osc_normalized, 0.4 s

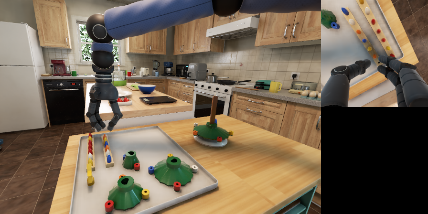R 934 27 78, 1 3 -100, 81 58 3, 18, tips 0 -21 176, 15 20 178, -15 19 178. Base. Camera 370 261 318, 69 -67 -26, -69 -72 3

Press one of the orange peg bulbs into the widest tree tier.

[0.000, 0.003, -0.028, 0.000, 0.004, 0.000, 0.76, 0.000, 0.000, 0.000, 0.000, 0.000, 0.000, 0.000, 0.000, 0.000, 0.000, 0.000, 0.000]
